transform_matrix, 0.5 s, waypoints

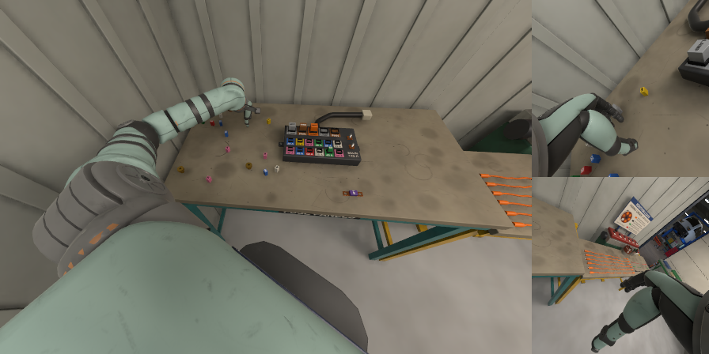R 356 -472 377, 0 0 -100, 91 -42 0, 81, tips 13 -10 103, 18 89 104, 3 90 105. L 521 459 88, 1 1 -100, -90 -44 -1, 21, tips 12 -16 105, 12 -62 105, 5 -37 62. Base. Camera 72 42 575, 44 33 -83, 57 -82 -2
right matrix: 0.422 0.906 0.002 0.356 0.906 -0.422 0.001 -0.472 0.002 0.001 -1.000 0.377; gripper: 0.081; thumb: 0.013 -0.010 0.103; index: 0.018 0.089 0.104; middle: 0.003 0.090 0.105
left matrix: 0.442 -0.897 0.007 0.521 -0.897 -0.442 0.006 0.459 -0.002 -0.009 -1.000 0.088; gripper: 0.021; thumb: 0.012 -0.016 0.105; index: 0.012 -0.062 0.105; middle: 0.005 -0.037 0.062
base: 0.000 0.000 0.000

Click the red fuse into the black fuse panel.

right matrix: 0.422 0.906 0.002 0.357 0.906 -0.422 0.001 -0.471 0.002 0.001 -1.000 0.377
left matrix: 0.369 -0.930 0.003 0.480 -0.930 -0.369 0.003 0.647 -0.002 -0.003 -1.000 0.055
